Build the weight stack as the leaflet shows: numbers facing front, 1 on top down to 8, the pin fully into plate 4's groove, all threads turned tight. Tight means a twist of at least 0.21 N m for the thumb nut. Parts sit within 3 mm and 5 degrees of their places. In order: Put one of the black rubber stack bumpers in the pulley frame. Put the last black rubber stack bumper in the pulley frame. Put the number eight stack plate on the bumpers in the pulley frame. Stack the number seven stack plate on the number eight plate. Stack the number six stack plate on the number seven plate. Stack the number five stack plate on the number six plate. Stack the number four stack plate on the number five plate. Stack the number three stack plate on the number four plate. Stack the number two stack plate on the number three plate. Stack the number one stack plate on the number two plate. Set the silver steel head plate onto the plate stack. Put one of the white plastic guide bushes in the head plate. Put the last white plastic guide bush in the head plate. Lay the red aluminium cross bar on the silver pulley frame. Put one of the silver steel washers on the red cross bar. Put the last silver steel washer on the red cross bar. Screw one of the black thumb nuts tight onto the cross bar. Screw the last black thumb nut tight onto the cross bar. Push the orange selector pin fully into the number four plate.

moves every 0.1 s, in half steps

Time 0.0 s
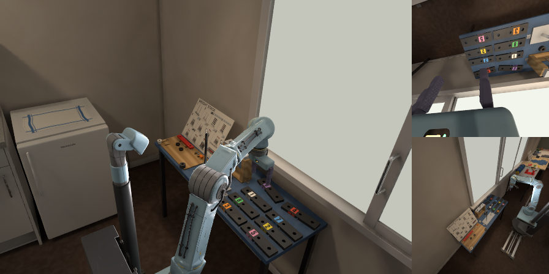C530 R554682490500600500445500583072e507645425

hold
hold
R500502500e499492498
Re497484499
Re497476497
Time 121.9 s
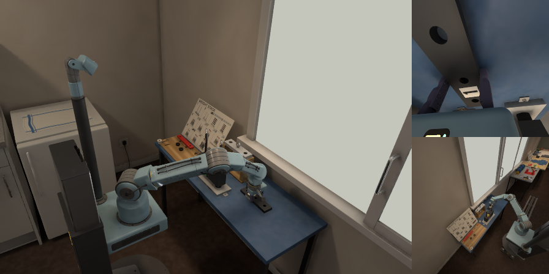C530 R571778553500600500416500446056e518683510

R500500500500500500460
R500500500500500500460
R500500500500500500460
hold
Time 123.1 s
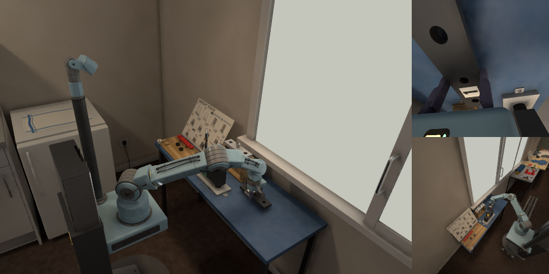C530 R569770555499600500416499446055e516678510

R458400539
R451404544
R449410545
R451410544
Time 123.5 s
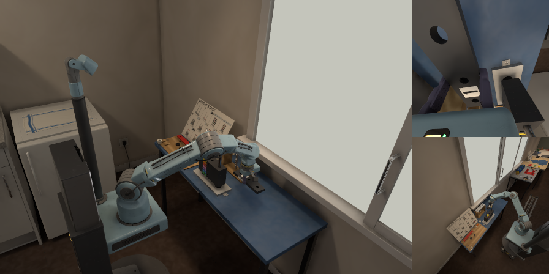C530 R560754562499600500416499446055e508663513

R452408542501500497500
R454406541
R454404541e459452511
R456404540e459456511
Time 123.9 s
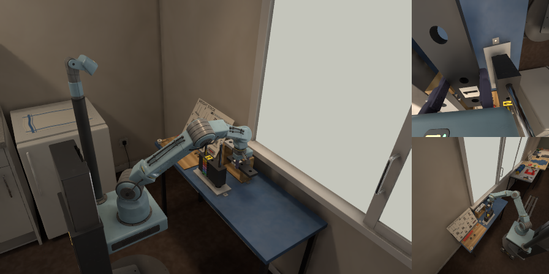C530 R549733572499600500416499446055e499651516

R456406540
R454406541
R456406540
R456404540
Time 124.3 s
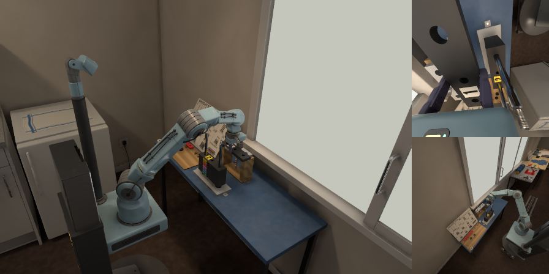C530 R539714581499600500416499446055e489643520

R457408537
R461416536501498497500
R468432528
R478450520
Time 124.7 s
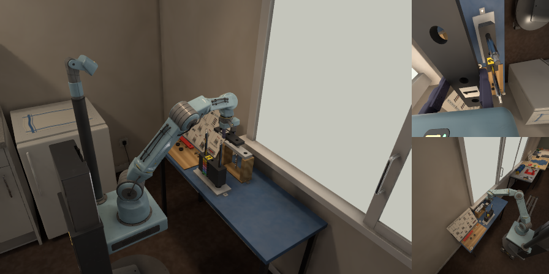C530 R530697588500600499417500445055e481637524

R490472508
R497486503
hold
R500494500
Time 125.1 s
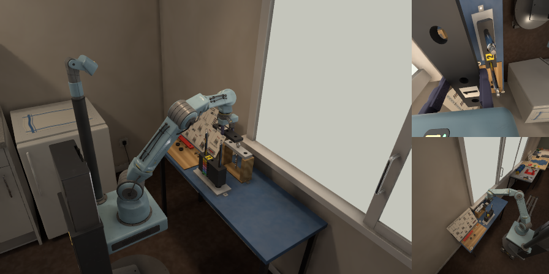C530 R529695590500600499417499445055e480636525

R496494500
R479494502
R457492505
R435492505e468476485
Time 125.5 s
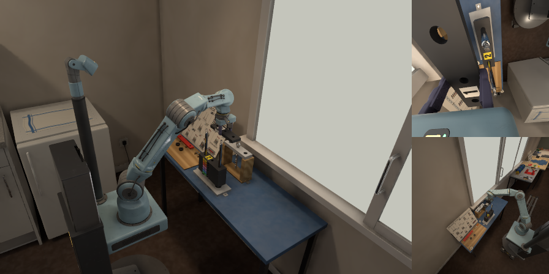C530 R526695590499600500416499445055e478635524

R427496507504500498500e463474485
R441508505e471480493
R460518504e482488499
R483528501e496498502
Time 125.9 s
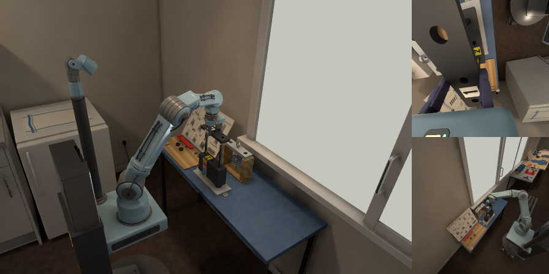C530 R512698591499600500416500445055e472631522

R494536500e508504503
R500544500e515508505
R500552500
R499568498
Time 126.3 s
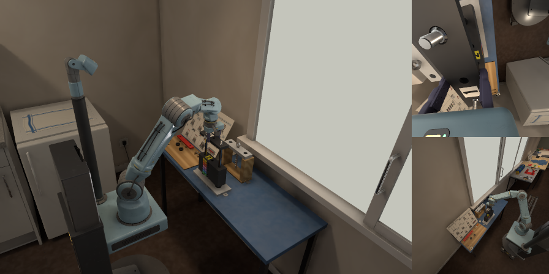C530 R511709591499600500416500445055e476633522

R500582500
R500590500
R499586498
R497570499
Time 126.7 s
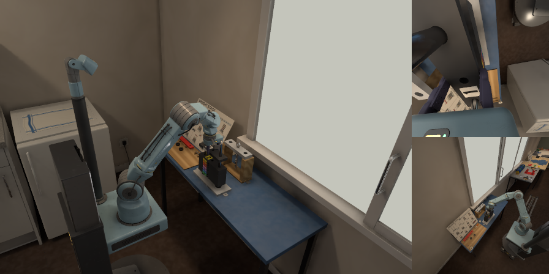C530 R511729591499600500416500445055e483639526

R499550498
R497534499
R497526497
R497512497
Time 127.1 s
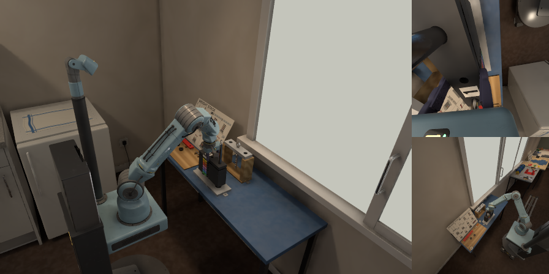C530 R511739592500600501416500445055e487642528

R497504497
hold
hold
R493502494498500501510
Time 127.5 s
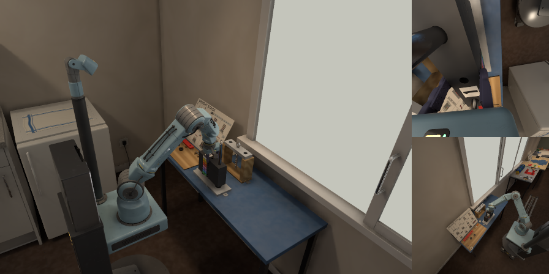C530 R511740592500600501416500445055e488642528

R491500493498500501509
hold
R497500497
hold
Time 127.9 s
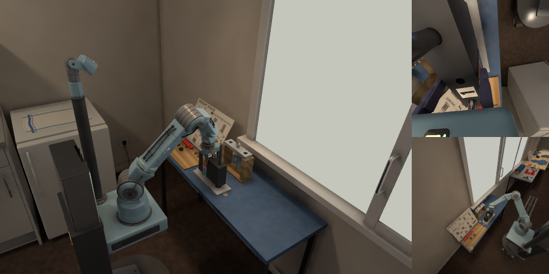C530 R510740591499600501416500445064e487642528

hold
hold
hold
R503476501
R505450502
